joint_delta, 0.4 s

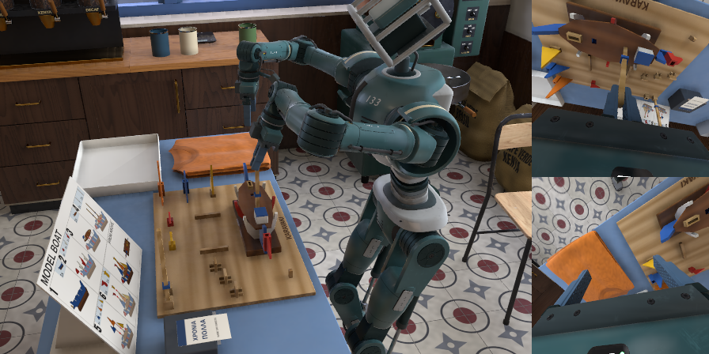R joints 94 67 -79 114 -82 102 -117, 400 -302 1115, 1 1 -100, 26 97 1, 110. L joints 110 22 -97 113 -95 84 -86, 429 31 1113, 36 1 -93, -4 100 0, 9. Torso joints 464. Base. Camera 591 1295 1809, -13 -86 -50, -99 16 -1

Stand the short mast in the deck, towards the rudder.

L491499492503488493505491 B500500500
